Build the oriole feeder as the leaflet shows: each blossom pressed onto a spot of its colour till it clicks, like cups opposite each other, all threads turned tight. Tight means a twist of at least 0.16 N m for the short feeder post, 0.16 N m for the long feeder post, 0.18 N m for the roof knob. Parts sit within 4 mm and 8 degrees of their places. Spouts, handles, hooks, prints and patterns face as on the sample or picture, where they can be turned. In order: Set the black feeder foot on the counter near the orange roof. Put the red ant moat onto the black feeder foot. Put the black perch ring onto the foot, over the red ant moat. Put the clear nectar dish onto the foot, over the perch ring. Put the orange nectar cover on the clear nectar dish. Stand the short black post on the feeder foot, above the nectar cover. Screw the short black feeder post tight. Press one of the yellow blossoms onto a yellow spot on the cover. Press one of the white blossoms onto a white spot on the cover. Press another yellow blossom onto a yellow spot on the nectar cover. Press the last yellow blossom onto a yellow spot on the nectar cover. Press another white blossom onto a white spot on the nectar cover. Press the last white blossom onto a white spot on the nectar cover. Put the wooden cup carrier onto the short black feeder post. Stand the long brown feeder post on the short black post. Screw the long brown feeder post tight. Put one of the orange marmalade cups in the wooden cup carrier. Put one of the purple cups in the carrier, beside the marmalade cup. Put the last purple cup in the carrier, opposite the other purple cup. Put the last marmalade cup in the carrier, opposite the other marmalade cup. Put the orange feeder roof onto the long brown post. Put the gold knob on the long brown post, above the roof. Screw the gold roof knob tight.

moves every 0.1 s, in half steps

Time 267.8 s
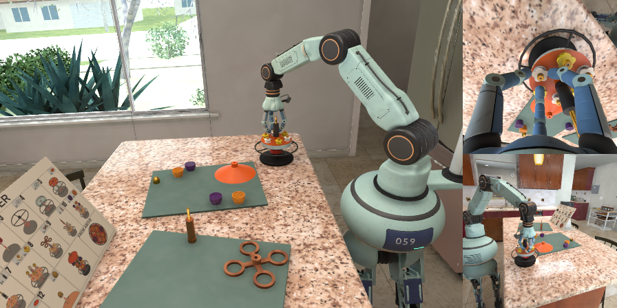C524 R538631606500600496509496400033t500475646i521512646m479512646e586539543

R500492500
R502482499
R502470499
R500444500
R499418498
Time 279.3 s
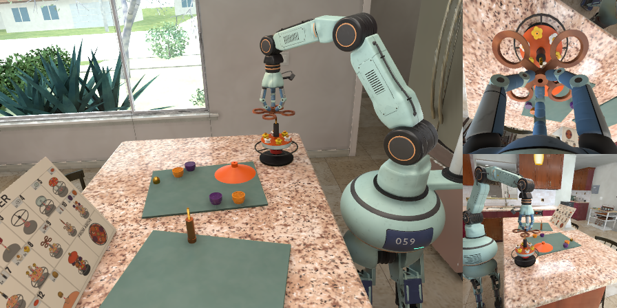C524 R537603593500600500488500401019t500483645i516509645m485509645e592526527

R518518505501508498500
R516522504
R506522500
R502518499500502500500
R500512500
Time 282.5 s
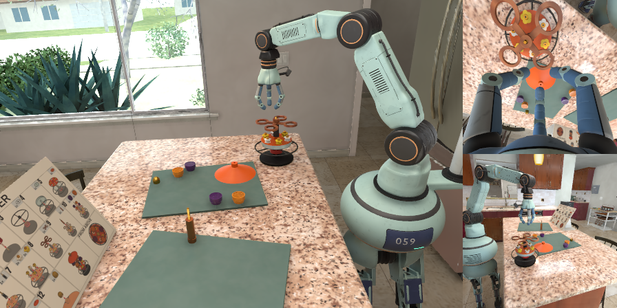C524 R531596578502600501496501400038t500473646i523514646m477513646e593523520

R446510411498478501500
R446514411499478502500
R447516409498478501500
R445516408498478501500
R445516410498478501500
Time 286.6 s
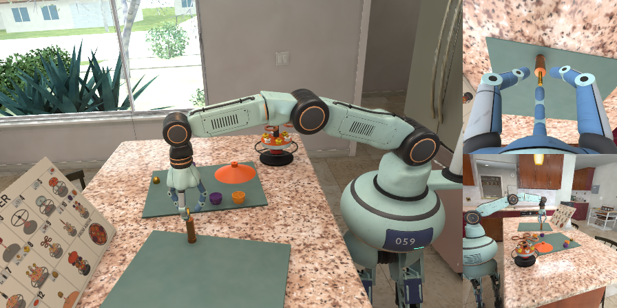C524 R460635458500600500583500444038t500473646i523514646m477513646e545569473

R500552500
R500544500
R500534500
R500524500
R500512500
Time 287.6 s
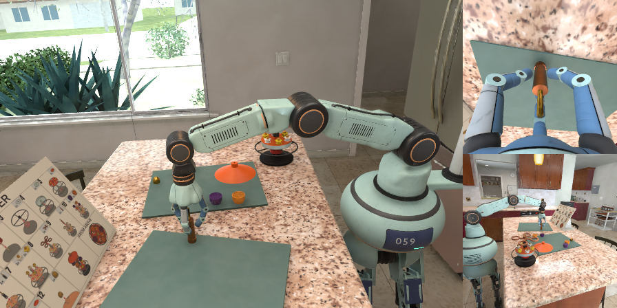C524 R460646458500600500583500444024t500480646i518510647m483510647e544571473

Rt500502500i497498499m504498499
Rt500504497i492495495m508496495
Rt500510494i485492490m516491490
Rt500514493i482490489m518490489
hold
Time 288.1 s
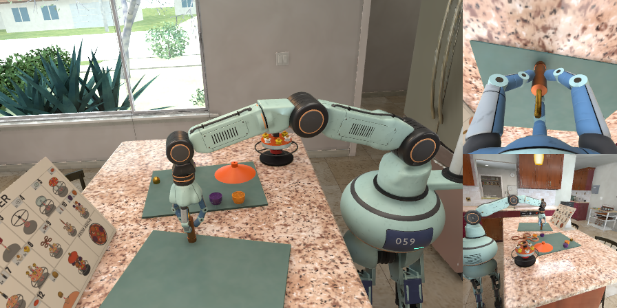C524 R460646458500600500583500444018t500482645i515508645m486508645e544571473

R500498500i483491491
R500496500
R500492500
R504484505500498500500
R512476513
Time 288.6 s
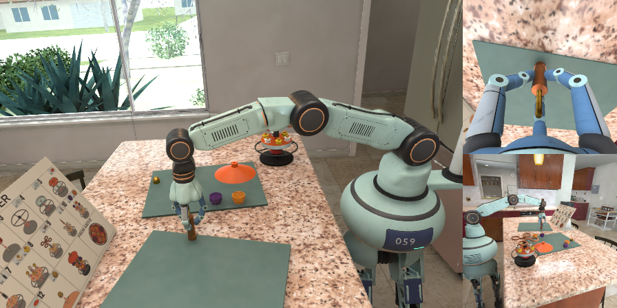C524 R460644459500600500583500445018t500483645i515508645m486508645e545570473

R530462533500498500500
R548452553500498500500
R560450564500496500500
R566452571500494500500
R566454573501494498500
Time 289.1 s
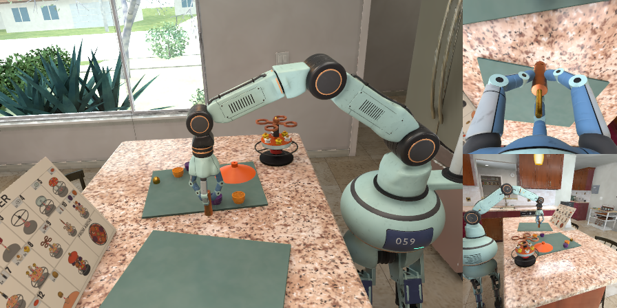C524 R475632475500600500585500448018t500483645i515508645m486508645e557547479

R569452574501496498500
R569454574502496499500
R569454576502494499500
R567454575501494498500
R567454575499496498500
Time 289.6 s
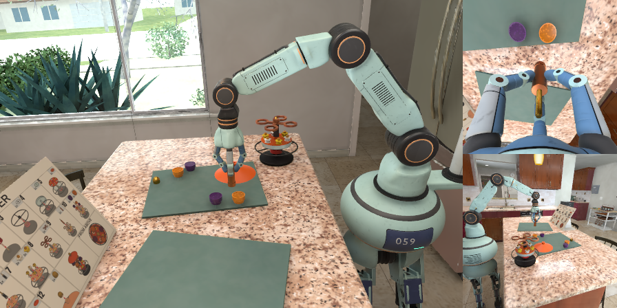C524 R494619495500600500588500452018t500483645i515508645m486508645e574530487

R564456571499496498500
R560460564501496498500
R543468550501496498500
R528480532
R513490515
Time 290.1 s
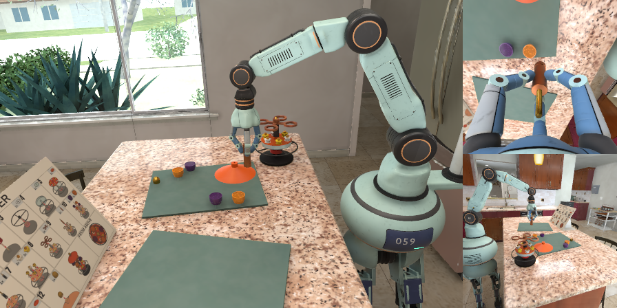C524 R506611509500600500589500454018t500483645i515508645m486508645e586522491

hold
hold
R500500500
B499500500
B492501500
B480503500
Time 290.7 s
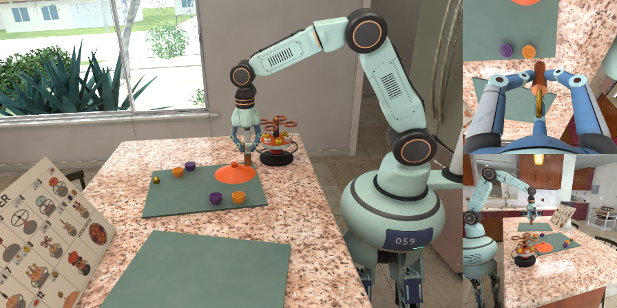C524 R506611509501600500589499454018t500483645i515508645m486508645e586522493

B466504500
B454506500
B446507500
B441507500
Rm516490491 B441507500
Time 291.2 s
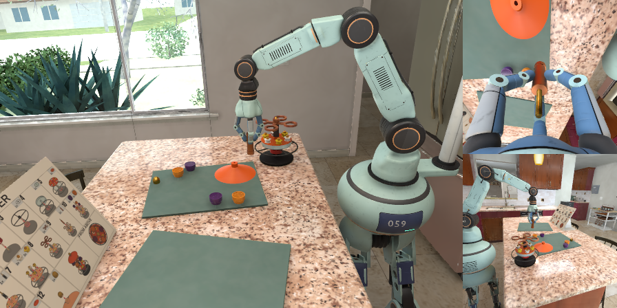C524 R510611535501600500589499454018t500483645i515508645m486508645e590522518

B446507500
B453506500
B463505501
B477503501
R498500494 B491501500
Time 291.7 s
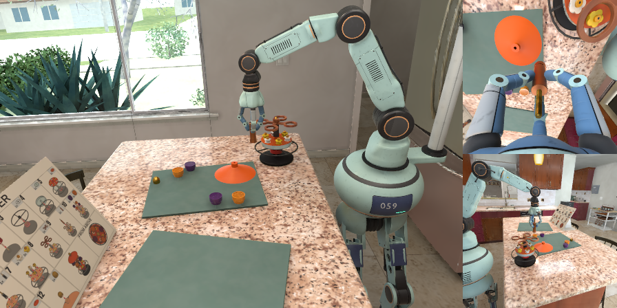C524 R514611559501600500589499454018t500483645i515508645m485507645e594522541

hold
hold
hold
hold
hold
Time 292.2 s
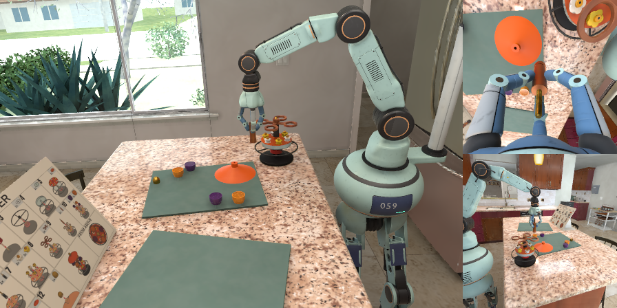C524 R514611558501600500589499454018t500483645i515508645m485507645e594522541

hold
hold
R507490509500502500500
R516480520500506500500
R528466534500510500500
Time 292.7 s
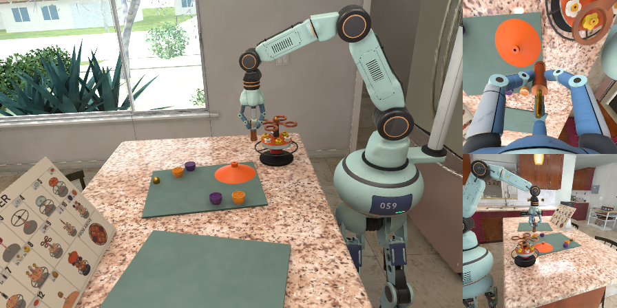C524 R515609560501600500588499453018t500483645i515508645m485507645e595521541

R538454547500514500500
R545446556500516500500
R549444563500518500500
R552450566502520499500
R555458570502520499500
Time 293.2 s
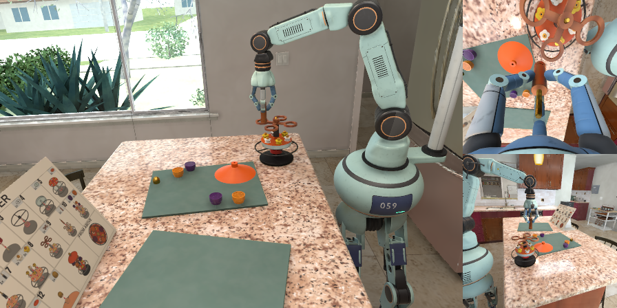C524 R527595576500600500579500439018t500483645i515508645m485507645e606516544

R554476566499520498500
R549492563499520498500
R536506548502514499500
R523510531502508499500
R512506513i485490491
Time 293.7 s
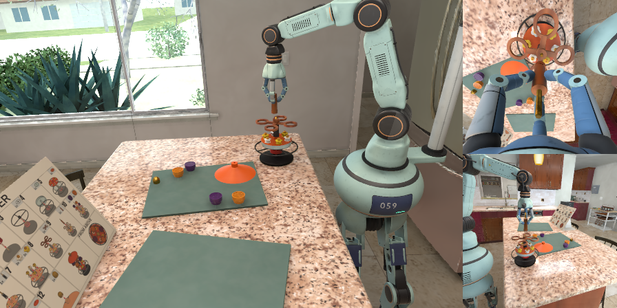C524 R539594590500600500570500428018t500483645i515508645m485507645e612515547

hold
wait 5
R500500500
hold
hold
R505506509501500502500
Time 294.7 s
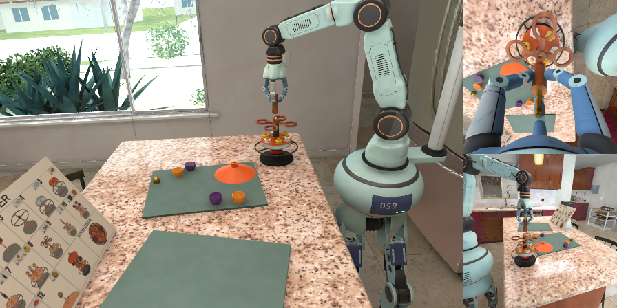C524 R539594590501600500569500428018t500482645i515508645m485507645e612514547

R509514516502500501500
R508520514502500501500
R504522507
R501518502
R500512500
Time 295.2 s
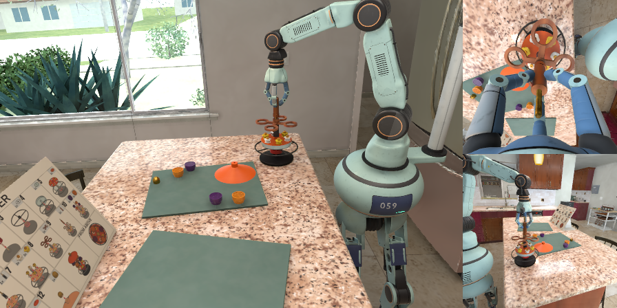C524 R540599593499600501569502428018t500482645i515508645m485507645e612515548

R500510500
R500508500
hold
R500504500
hold
hold
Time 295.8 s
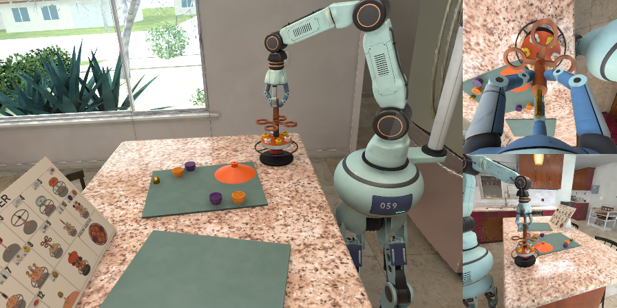C524 R540600593499600502569502428018t500482645i515508645m486507645e611515548

R500504500500544500500t500512494i486492492m514493492
R498504499500588500500t500511495i487493493m513493493
R498502499500602500500t500510495i488494494m512494494
R498502501501606502500m511494494
R498502499501604502500t500509496m510494495
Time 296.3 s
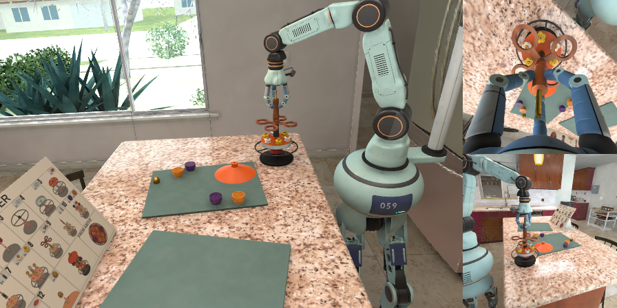C524 R540600593500600503495503400018t500482645i516508645m486508645e611515548

R498502499500604500500i488495495m509493495
R498502501498604501500
R498502501498604501500i489496495m509494495
R498502501500604500500
R498502501500604500500t500509496
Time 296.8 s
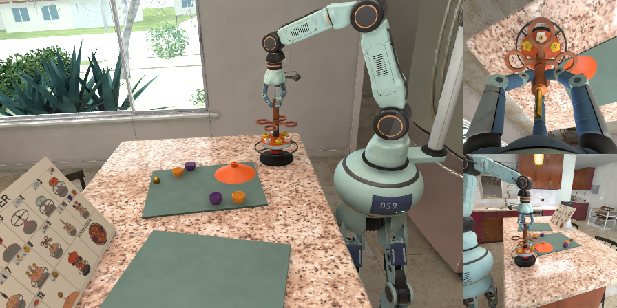C524 R540600594502600501415503448018t500482645i516508645m486508645e610515549

R498502501501604502500
R498502501501606502500
R498502501500604500500
R498504501500604500500
R498504501501604502500
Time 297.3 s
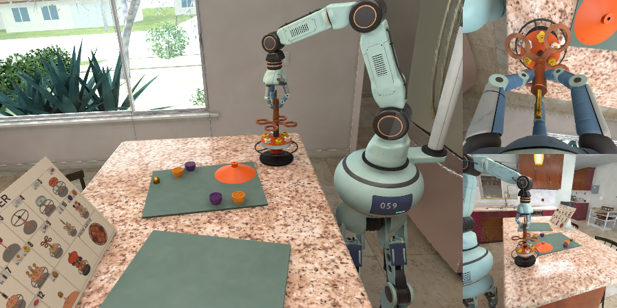C524 R540600594503600500409502542018t500482645i515508645m485507645e609515549

R499502502501604502500
R499502502498604501500
R499504502498604501500
R501502502501604502500
R500502500501604502500
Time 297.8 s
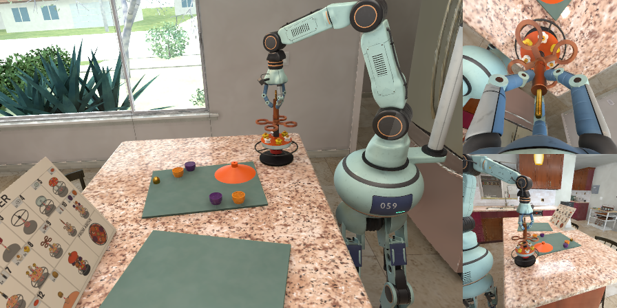C524 R540600594501600498485502599018t500482645i515508645m485508645e610515549

R500504500500604500500
R501502502500604500500
R500502500500604500500
R500502500501604502500
R500502500501602502500
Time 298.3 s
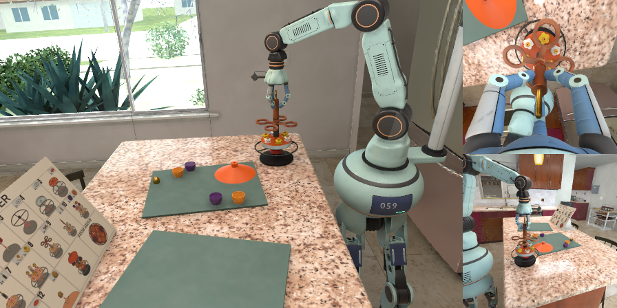C524 R541600594499600499573502568018t500482645i515508645m485508645e611515549

R500502500500604500500
R500502500500606500500
R500502500500602500500
R500502500500604500500
R500502500500598500500
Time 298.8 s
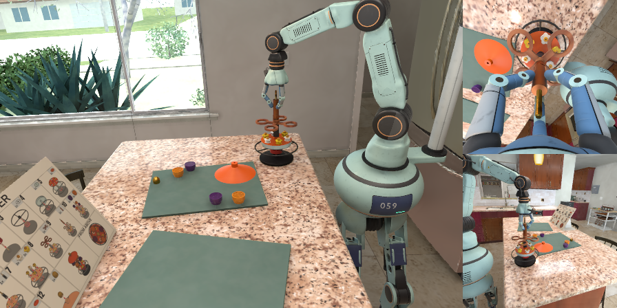C524 R541600593498600500597502477018t500482645i515508645m485508645e612515548

R500502500500560500500
R500502500500522500500
hold
hold
R500504500500496500500t500507497i493496497m507495497
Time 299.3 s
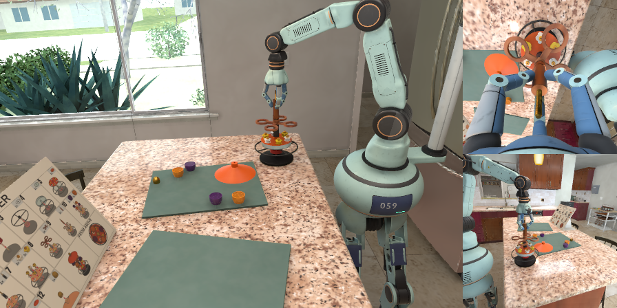C524 R540600593499600501592502460018t500482645i515508645m485508645e612515548

R500504500500494500500t500502499i497499499m502498499
R500502500500492500500t500499500i501500500m499501500
R500502500500484500500t500497500i503502500m497502500
R500502500500450500500t500497500
R501502502499414498500
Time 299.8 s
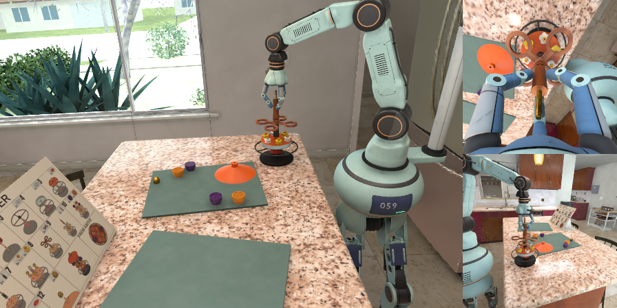C524 R541601593498600500599502487025t500479645i518510645m482509646e612515548

R501500502499398498500i502501500m498502500
R499500502500396500500t500499501i502501501m498502501
R499500502500398500500t500498501i502501501m498502501
R501498502500398500500i502501501m498502501
R500498500500396500500
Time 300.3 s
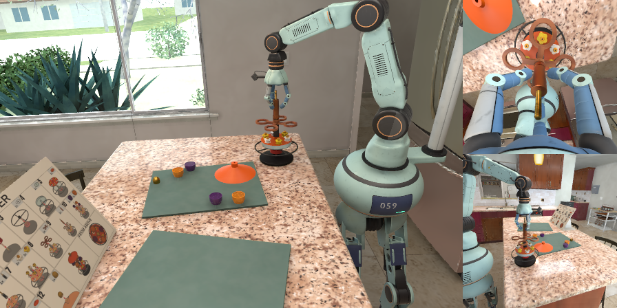C524 R540600594499600499567502575030t500477646i520511646m480512646e611515549

R498500501502396499500
R498500501501394498500t500499500
R498500501499394498500i500501500
R498500501500396500500
R500500500500396500500
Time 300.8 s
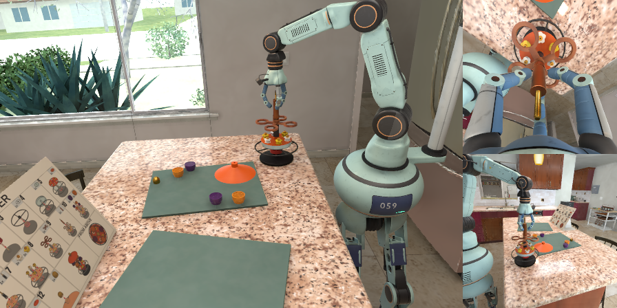C524 R540600594501600499475501597032t500476646i521512646m479512647e610515549

R499498498500394500500
R499498498500396500500
R499500498500398500500
R500500500500396500500
R500500500500396500500
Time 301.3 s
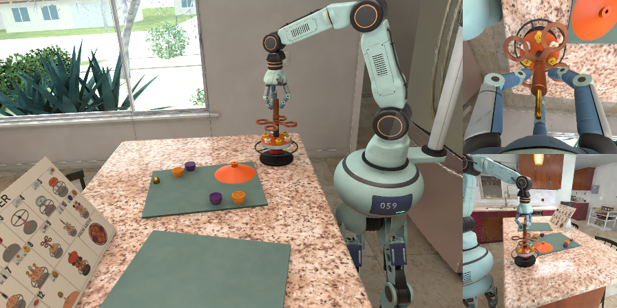C524 R540600594501600500405501533032t500476646i521512646m479512647e610515549

R500500500500396500500
R499500498500394500500
R499500498500396500500
R500500500502396499500
R500498500502396499500
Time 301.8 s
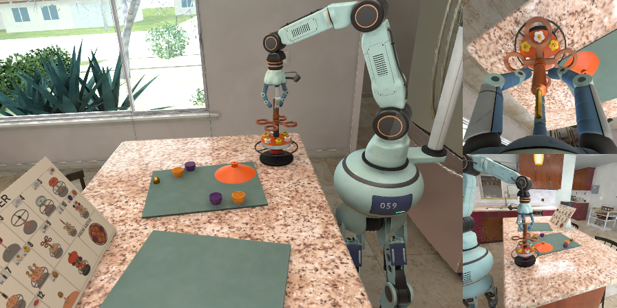C524 R540600594501600501421501439032t500476646i521512646m479512647e610515549

R500498500499398498500
R500500500499396498500
R500500500500396500500
R502500499500396500500
R502500499500398500500
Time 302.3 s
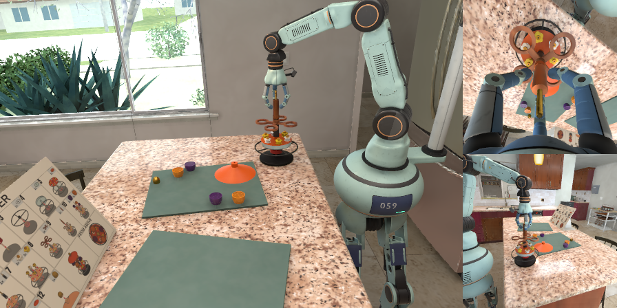C524 R540600593500600500507500400032t500476646i521512646m479512647e611515548

R500500500499396498500
R500500500499396498500
R500500500500404500500
R500500500500440500500
R500500500500478500500
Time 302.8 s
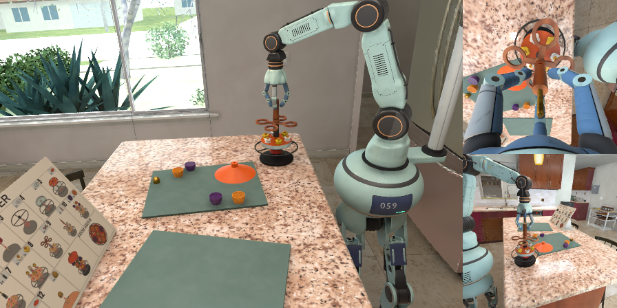C524 R540600593501600500574500432032t500476646i521512646m479512647e610515548

hold
hold
R500500500500502500500t500504500i496497500m504497500
R500500500500504500500
R500500500500508500500m504497500
R500500500500516500500t500504500i497498500m503498500
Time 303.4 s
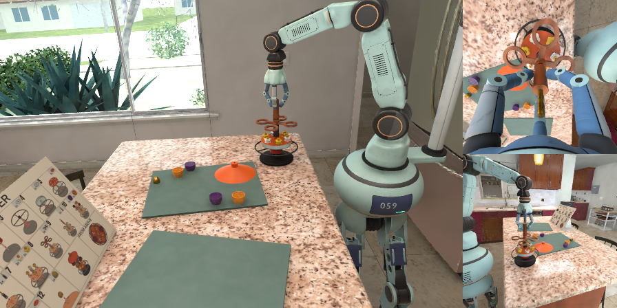C524 R540600593501600500572500430024t500479646i517510647m483510647e610515549

R500500500500548500500t500501500i497498499m503498499
R500500500500584500500t500504498i493496496m507496496
R500500500500600500500t500507497i488494494m511494494
R498500501501604502500t500509496i487494493m512493493
R498500501501604502500
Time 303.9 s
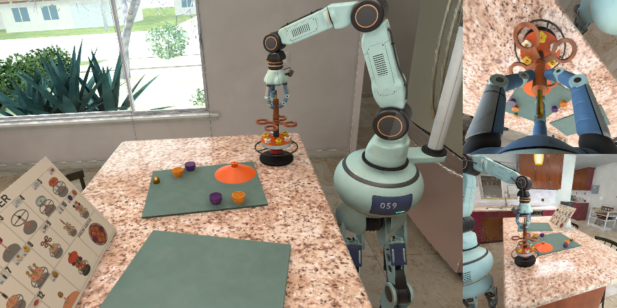C524 R540600593500600500507500400019t500482645i516508646m486509645e610515549

R500498500500604500500
R500498500500604500500
R500500500500606500500
R500498500501604502500
R500498500501604502500
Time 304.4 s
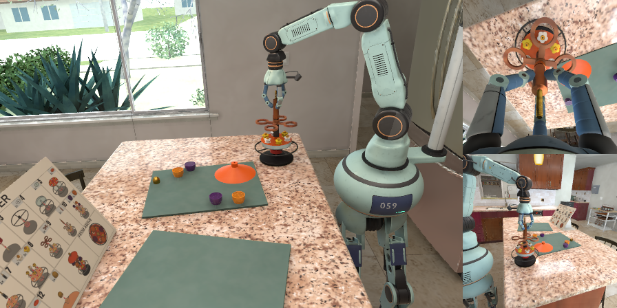C524 R540600594501600500421501439019t500482645i516508645m486509645e610515549

R500500500500604500500
R500500500498604501500
R500498500499606502500
R500498500501604502500
R500500500500604500500
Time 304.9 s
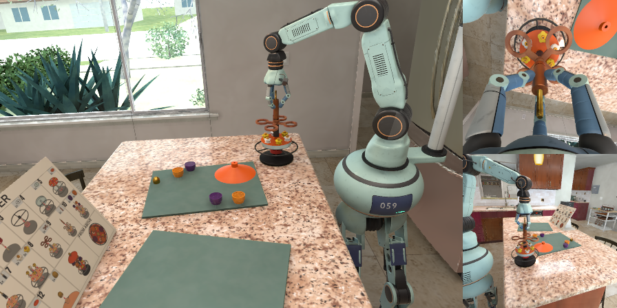C524 R540600594500600500406500533018t500482645i516508645m486508645e610515549

R500500500500604500500
R500498500500604500500
R499498498501604502500
R499500498501606502500
R500500500500604500500
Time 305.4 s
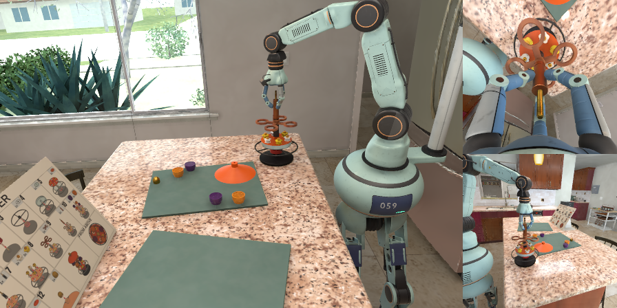C524 R540600594500600500475500597018t500482645i516508645m486509645e611515548

R498500501500602500500i488495494m510492494
R498498501501604502500
R500498500501606502500
R500500500500606500500
R498500499500604500500
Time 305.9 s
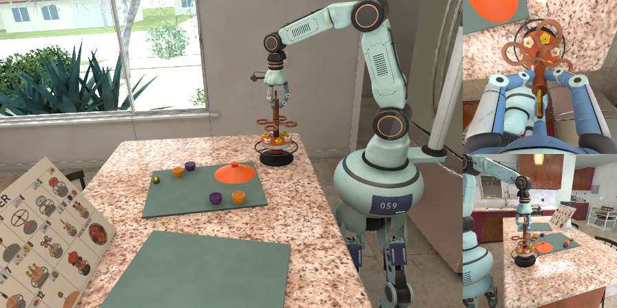C524 R540600594501600500566500575018t500482645i515508645m485508645e610515549

R498500499500604500500
R500500500501604502500
R500500500501604502500
R498500501500606500500i489494495m512493494
R498500501500598500500
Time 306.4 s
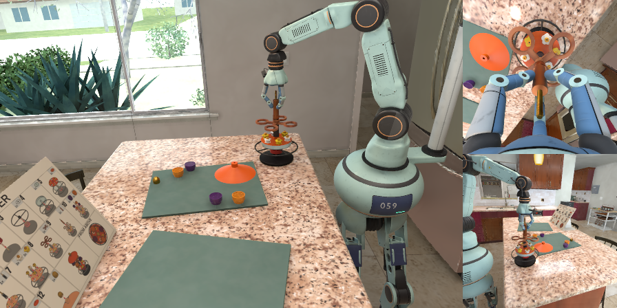C524 R540600594500600500599500485018t500483645i515509645m485508646e610515549

R500500500500560500500
R500500500
Rt500505497i490495495m509494495
R500500500500500500500t500504498i492497497m507495497
hold
Rt500503499i494498498m505497498
R498500501500498500500t500501499i498499499m502499499
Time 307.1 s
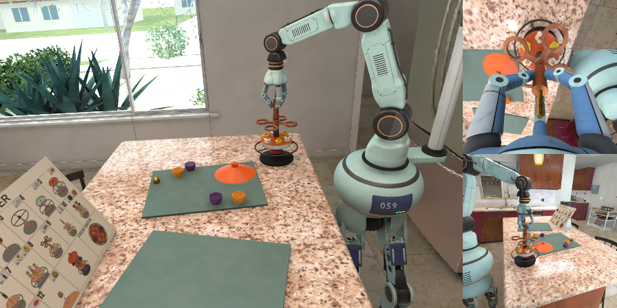C524 R540600593500600500592500460019t500482645i516508646m485509646e610515549

R498500501500496500500t500499500i501500500m499500500
R500500500500494500500t500497500i503501500m497501500
R500500500500486500500t500497500m498501500
R500500500500450500500i502501500
R500500500500414500500i502502500m498502500
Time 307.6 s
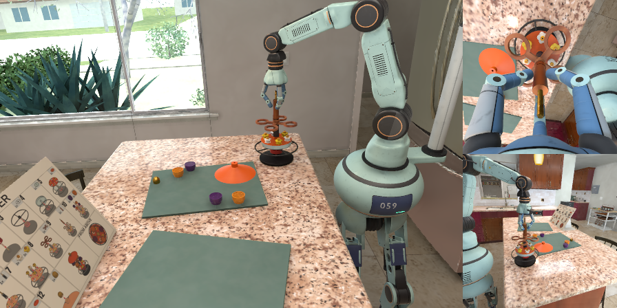C524 R540600593500600500597500477025t500479645i519510646m483510646e610515549

R500500500500398500500t500498501m497502500
R500500500500396500500t500498501i502502500
R500500500502398499500t500498501
R500500500502398499500
R500500500499396498500
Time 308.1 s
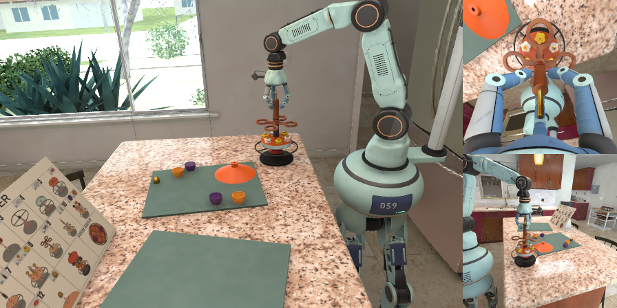C524 R540600593500600501574499567031t500477646i521512646m480512646e611515548

R500500500499394498500t500499500
R501500502500394500500
R500500500500396500500
R500500500499398498500
R500500500499396498500
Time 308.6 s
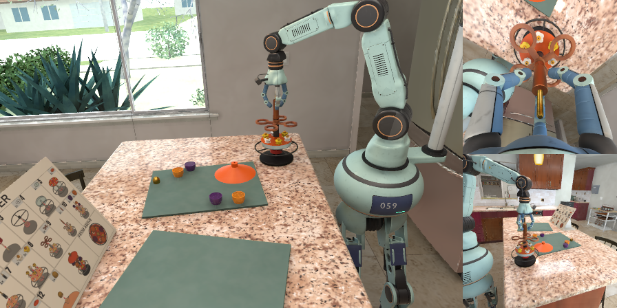C524 R540600594501600500485500599032t500476646i521512646m480512646e610515549

R500500500500396500500
R500500500500394500500
R500500500499396498500
R500500500499396498500
R498500501500396500500
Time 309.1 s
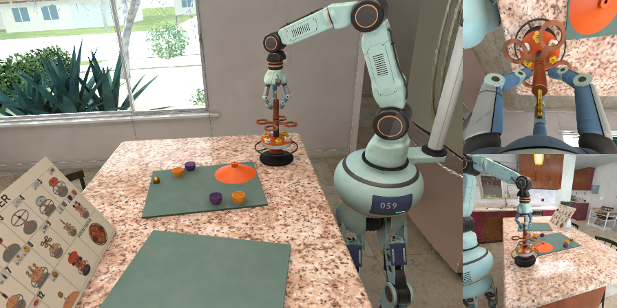C524 R540600594501600500409501542032t500476646i521512646m480512646e610515549

R500500500500396500500
R500500500500396500500
R500500500499394498500
R500500500499396498500
R500500500500396500500
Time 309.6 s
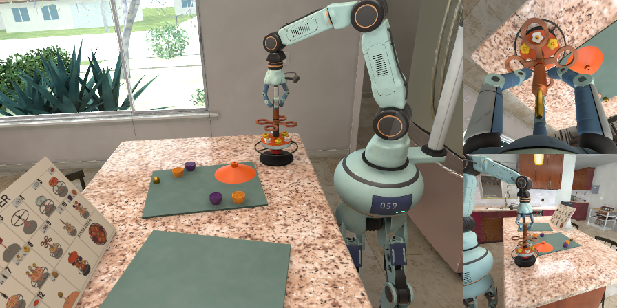C524 R540600594501600500415501448032t500476646i521512646m480512646e610515549

R500500500500396500500
R500500500500396500500
R500500500500396500500
R500500500500396500500
R500500500500394500500
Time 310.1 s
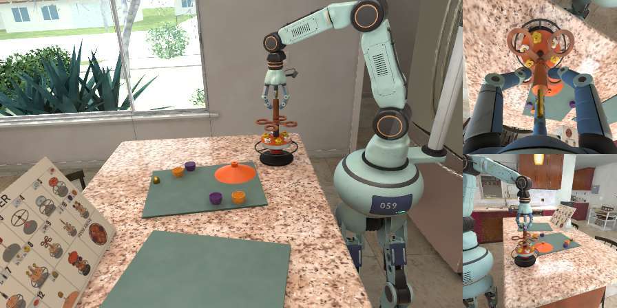C524 R540600594500600500497500400032t500476646i521512646m480512646e610515549

R500500500502396499500
R500500500502398499500
R500500500500404500500
R500500500500440500500
hold
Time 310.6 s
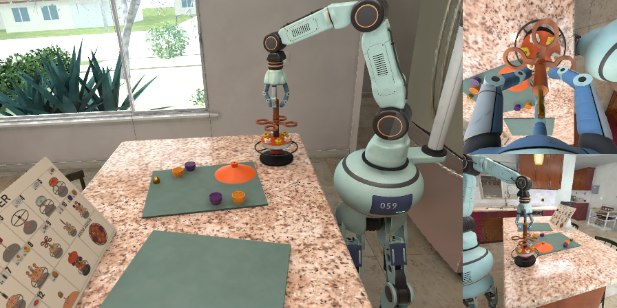C524 R540600594500600500573500431032t500476646i521512646m480512646e610515549

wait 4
R499500498
hold
hold
hold
Rt500504500i497498500m503498500
